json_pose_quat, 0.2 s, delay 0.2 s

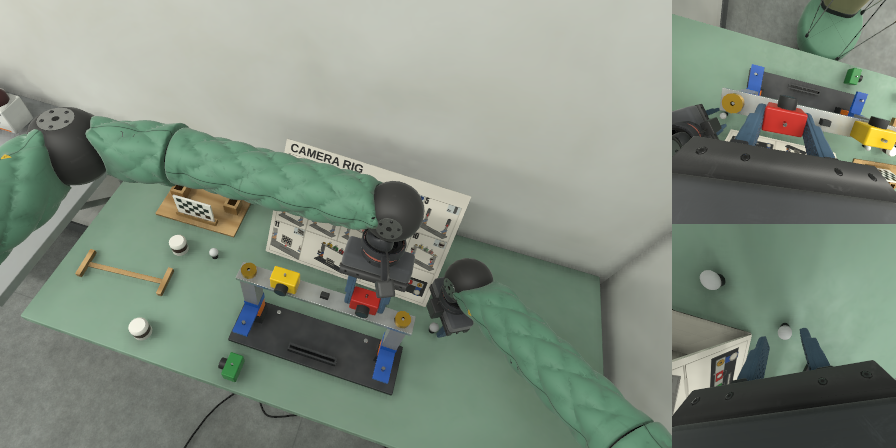R 697 -503 53, 0 0 -100, -88 -48 0, 44. L 598 -329 266, -26 1 -96, 0 100 0, 49. Base. Camera 269 -314 978, 55 9 -83, 28 -96 8
{"right": {"position": [0.697, -0.503, 0.053], "rotation": [0.001, -0.861, 0.509, -0.001], "gripper": 0.044}, "left": {"position": [0.598, -0.329, 0.266], "rotation": [0.133, -0.001, -0.991, -0.002], "gripper": 0.049}, "base": [0.000, 0.000, 0.000]}

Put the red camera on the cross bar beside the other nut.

{"right": {"position": [0.697, -0.504, 0.053]}, "left": {"position": [0.596, -0.331, 0.267], "gripper": 0.038}, "base": [0.000, 0.000, -0.001]}
